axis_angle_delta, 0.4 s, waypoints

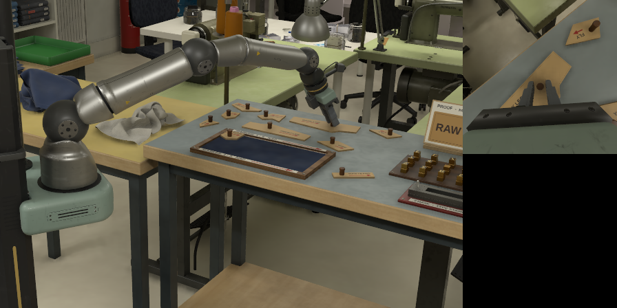R 851 -20 24, 47 -3 -88, -6 -100 0, 23. Base. Camera -418 -1799 768, 43 82 -37, 89 -45 2

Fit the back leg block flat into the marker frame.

position: -0.1 -0.1 0.6; gripper: 0.0
